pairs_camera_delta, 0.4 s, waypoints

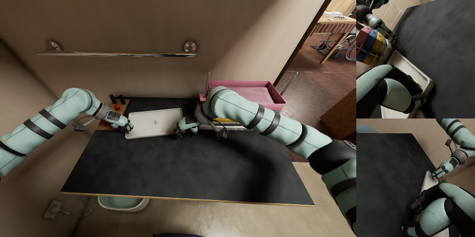R 31 64 503, 2 58 82, -100 -3 5, 26, tips 13 20 105, 17 59 105, 3 58 105. L -222 54 561, 1 57 82, -100 -3 4, 0, tips 15 -34 104, 18 -44 105, 5 -42 105. Base. Head 3 32. Camera 471, -1 -66 -75

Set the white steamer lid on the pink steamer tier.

R: position x=+0 y=+6 z=+7 thumb thumb_x=+0 thumb_y=+0 thumb_z=+0 index index_x=+0 index_y=+0 index_z=+0 middle middle_x=+0 middle_y=+0 middle_z=+0 | L: position x=-1 y=+24 z=-22 rotation rx=-0.2 ry=+0.1 rz=+0.1 thumb thumb_x=+3 thumb_y=-32 thumb_z=-19 index index_x=-3 index_y=+20 index_z=-11 middle middle_x=-1 middle_y=+11 middle_z=-6 | base forward=+0 left=+0 turn_left=+0.0 | head pan=+0.0 tilt=-0.1
